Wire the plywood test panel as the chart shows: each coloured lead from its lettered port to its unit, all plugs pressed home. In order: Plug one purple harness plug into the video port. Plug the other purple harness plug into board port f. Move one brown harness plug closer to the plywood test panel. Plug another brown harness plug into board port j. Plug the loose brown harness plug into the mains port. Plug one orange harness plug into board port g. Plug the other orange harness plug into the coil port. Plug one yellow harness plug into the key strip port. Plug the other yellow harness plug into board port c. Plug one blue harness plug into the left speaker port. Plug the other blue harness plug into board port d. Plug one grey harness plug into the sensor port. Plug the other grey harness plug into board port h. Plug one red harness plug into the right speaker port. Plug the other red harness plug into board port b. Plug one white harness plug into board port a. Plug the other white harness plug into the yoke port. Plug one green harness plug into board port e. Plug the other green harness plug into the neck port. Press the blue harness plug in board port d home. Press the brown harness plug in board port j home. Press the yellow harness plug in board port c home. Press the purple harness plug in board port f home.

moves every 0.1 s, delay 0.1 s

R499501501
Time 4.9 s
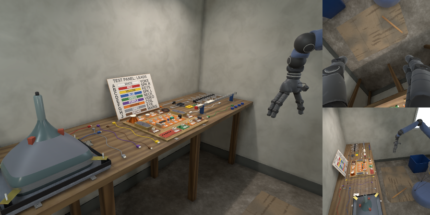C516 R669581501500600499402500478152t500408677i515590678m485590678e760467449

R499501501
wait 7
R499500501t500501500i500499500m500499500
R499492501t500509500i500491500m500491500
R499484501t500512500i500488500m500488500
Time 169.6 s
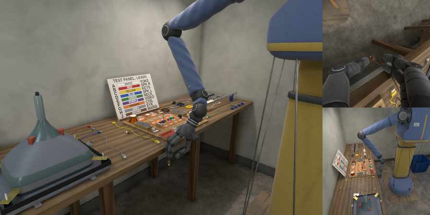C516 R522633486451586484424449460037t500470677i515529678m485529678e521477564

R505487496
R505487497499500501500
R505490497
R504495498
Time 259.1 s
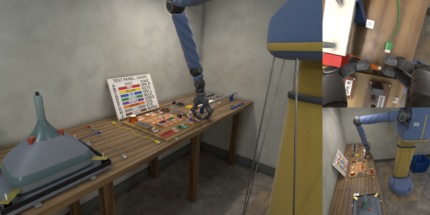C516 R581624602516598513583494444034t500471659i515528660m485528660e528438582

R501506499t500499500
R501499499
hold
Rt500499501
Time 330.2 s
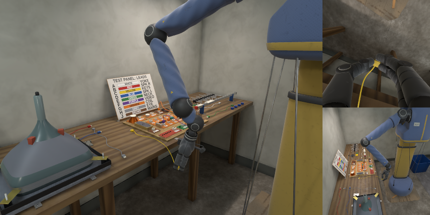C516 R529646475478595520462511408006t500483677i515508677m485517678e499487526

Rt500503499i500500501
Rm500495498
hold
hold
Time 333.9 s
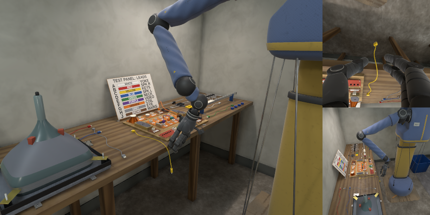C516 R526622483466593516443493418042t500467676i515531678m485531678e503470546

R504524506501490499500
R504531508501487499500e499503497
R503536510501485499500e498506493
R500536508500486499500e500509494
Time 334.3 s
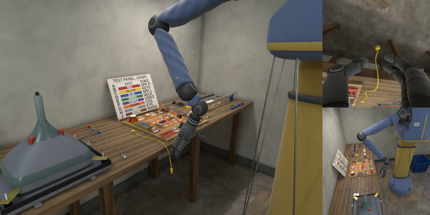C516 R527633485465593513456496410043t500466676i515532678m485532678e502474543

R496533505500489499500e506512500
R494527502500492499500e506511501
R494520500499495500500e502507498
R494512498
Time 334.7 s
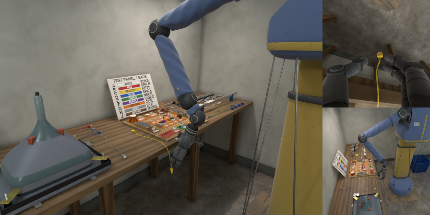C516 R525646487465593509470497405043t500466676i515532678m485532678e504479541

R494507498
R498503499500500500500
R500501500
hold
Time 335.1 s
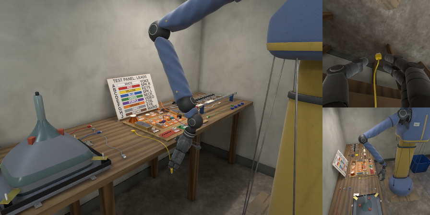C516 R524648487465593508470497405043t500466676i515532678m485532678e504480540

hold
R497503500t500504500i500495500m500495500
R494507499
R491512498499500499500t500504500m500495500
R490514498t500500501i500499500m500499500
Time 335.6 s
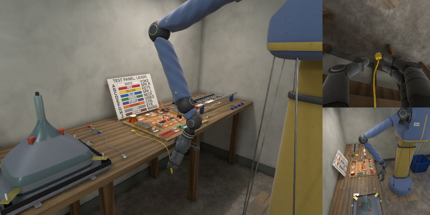C516 R521651486465593507470496405035t500470676i515528678m485527678e504481540

R492513499t500503499i500498499m500497499
R496509499t500502500i500499500m500499500
Rt500504499i500498500m500497500
R500501500t500507498i500495499m500495499
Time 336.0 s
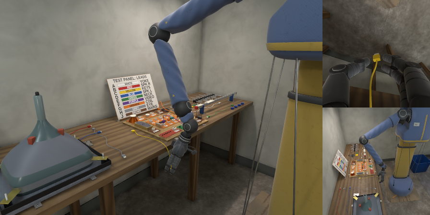C516 R518655486466594507470496405031t500472676i515526678m485525678e504483538

Rt500502500i500498500m500498500
Rt500502501i500496500m500496500
Rt500501502i500497501m500497501
Rt500503501m500496501
Rt500504500i500496500m500496500
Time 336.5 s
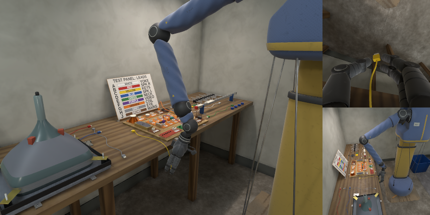C516 R518655486466594507470496405022t500476677i515522678m485521678e504483538

Rt500505500i500495500m500495500
Rt500505500m500495500
Rt500505500i500496500m500495500
Rt500500499i500501500m500495500
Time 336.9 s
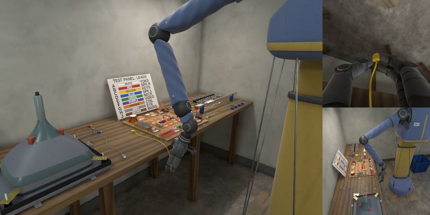C516 R518655486466594507470496405013t500481677i515518678m485516678e504483538

Rt500499500m500495500
Rm500495500
Ri500499500m500498500
Rt500505498i500495498m500497498
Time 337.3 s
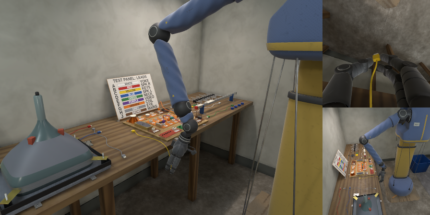C516 R518655486466594507470496405011t500481677i515519678m485510678e504483538

Rt500510496i500492497m500495497
Rt500512495i500490496m500493496
Ri500490497m500494498
Rt500508497i500489497
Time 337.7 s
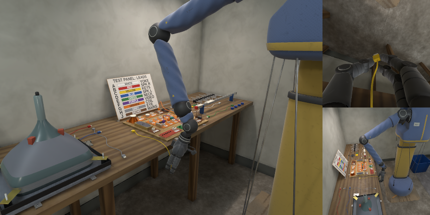C516 R518655486466594507470496405003t500485675i515518678m485504675e504483538

Rm500499500
Ri500487496
Rt500508497i500486495m500499499
R502496499t500509497m500498499
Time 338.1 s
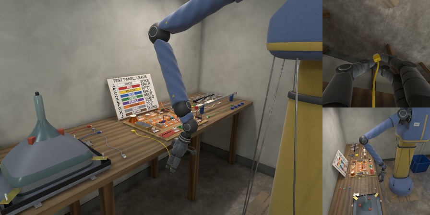C516 R518655486466594507470496405002t500486675i515518679m485502675e504483538

R503491498i500486495
R504481497e497485508
R505472496500498499500e497479512
R506462495501495498500e498471518
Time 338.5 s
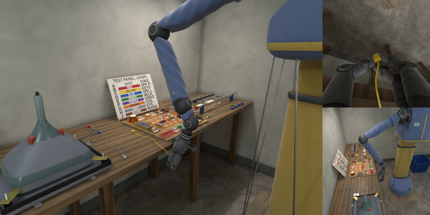C516 R520647485466594506471496404001t500486675i515519679m485501674e503478541

R505454497502492497500e500464524
R502447498502489496500i500485495e502457529
R499445501502487494500e505452532
R494445506501486493500
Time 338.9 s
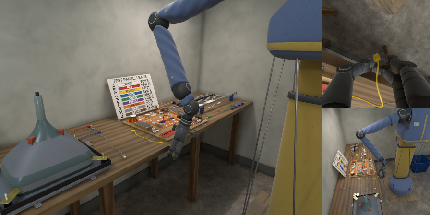C516 R520626484471596504486500401001t500486675i515518679m485501674e504462552

R489446510501486491500
R484448515500487490500
R480448518499487489500
R478449520498487489500i500484494m500498500
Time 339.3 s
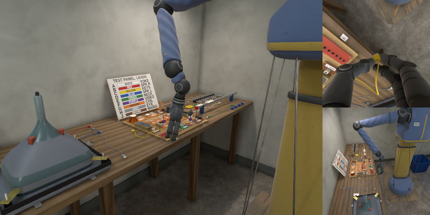C516 R514604489483599499505500400001t500486675i515518679m485501674e513441569

R478449520497487489500
R478449521497487489500
R478449521497488489500
R477449521496488489500e533479526
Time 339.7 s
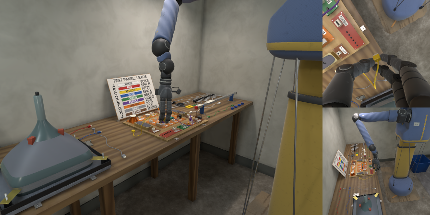C516 R506583498499600492523492403001t500486675i515518679m485500675e529425584

R476450521496487490500e530485521
R476452522496487492500e527489518
R475454524496487494500
R474455525496487496500
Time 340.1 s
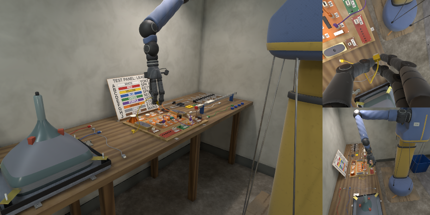C516 R496563507512598486539483410001t500486675i515518679m485500675e541420592

R472455526497486497500
R472456526497486499500
R472457526496486499500
R472457527496486499500e506499503
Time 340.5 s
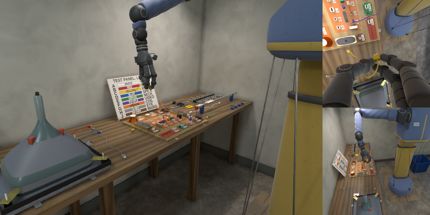C516 R485544518517597483556477420001t500486676i515518679m485500675e547416595

R471457527496486500500
R471457526496487500500
R473458526496487500500
R476462522497488500500e491492495
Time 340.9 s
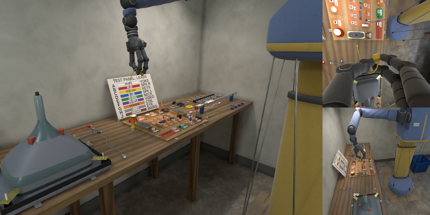C516 R473526529520596480570472434001t500485676i515518679m485500675e548415595

R480468519497490500500e489487493
R486477513498493500500t500509497i500483493e488488492
R491486508499495500500e492493495
R496493503e492497495
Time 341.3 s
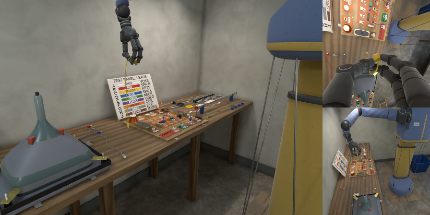C516 R466516535522595479577470444001t500485676i515518678m485500675e546411594

Re495499497
hold
hold
hold
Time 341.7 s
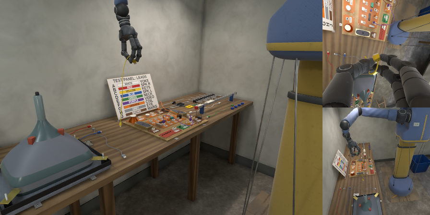C516 R465516535522595479577470444001t500485676i515518678m485500675e545410593

hold
R502500500
hold
hold
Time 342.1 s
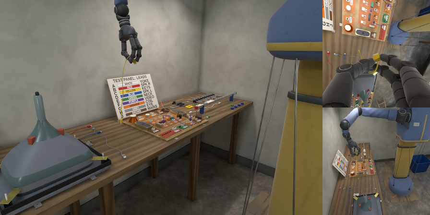C516 R465516535522595479577470444001t500485676i515518678m485500675e545410593

hold
hold
hold
R507500496499499500500t500516493i500478490m500494496e499497499
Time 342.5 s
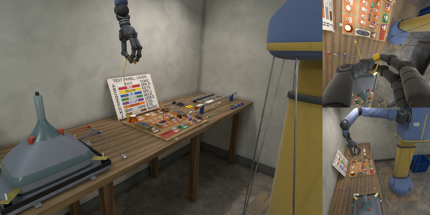C516 R465516535522595479577470444001t500485676i515518678m485500675e545410593

R513500491498498499500t500522489i500474487m500489494e502489500
R522500482497496499500t500522489i500473487e504482500
R530501476496494499500t500522489e505476499
R533501472495493498500i500472487e504479499
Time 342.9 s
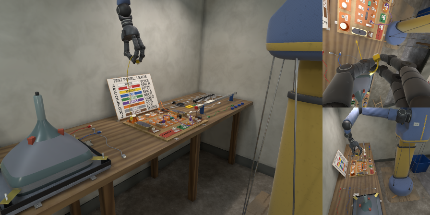C516 R473516528524594477580467450000t500486676i515518678m485497673e547403593

R534501472494493498500
R535502470493493498500
R540502466492493498500
R544503463492492498500
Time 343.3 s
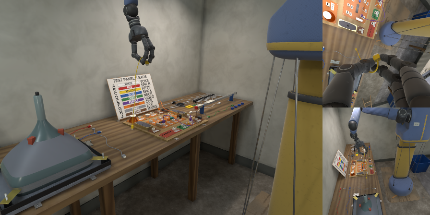C516 R488517516530591472583461461000t500486676i515518678m485497673e550399594

R547502461492491498500
R547502460491491498500e506502503
R547502460491491498500e504505502
R546504461491491498500e502505502
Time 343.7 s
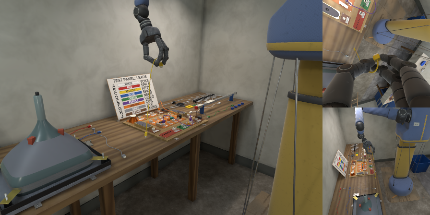C516 R507517499536587467587456477000t500486676i515518678m485497673e552399595

R545507464491491499500e501503501
R542513470491492500500e501503500
R538523479493492501500e499503501
R533534488494491503500e495505498
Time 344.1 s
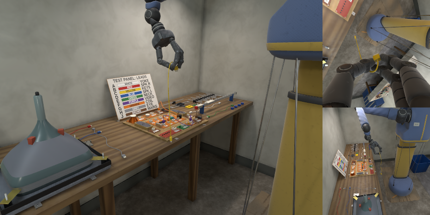C516 R524523487540584463589454492000t500486676i515518678m485497673e552401595

R528544497496491505500
R525550504497491507500
R524552508498490508500
R523551512498490508500
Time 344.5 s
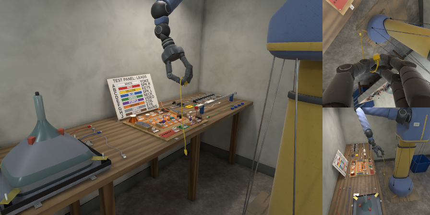C516 R534542487539585464592461507000t500486676i515518678m485497673e547404593

R522548519499490508500
R521544526500490509500e499502500
R519540533501489510500
R516537538501489510500
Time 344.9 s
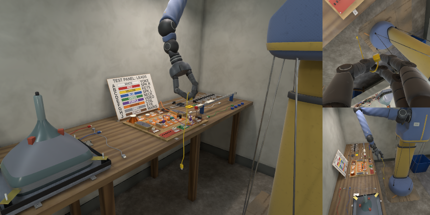C516 R542561497534589469594472522000t500486676i515518678m485497673e544405592

R510535539501490508500
R501533537502492506500
R492532534502494504500
R484532532502495503500
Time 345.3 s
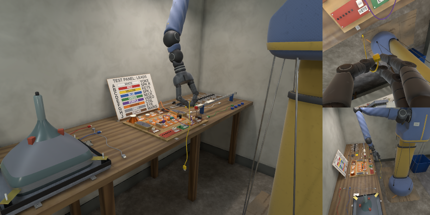C516 R543576513530592474592480533000t500486676i515518678m485497673e542406591

R479532530502496501500t500525487i500476490
R477532529502497500500e487518494
R476531529503498500500e487518494
R477530527503498501500e487519493
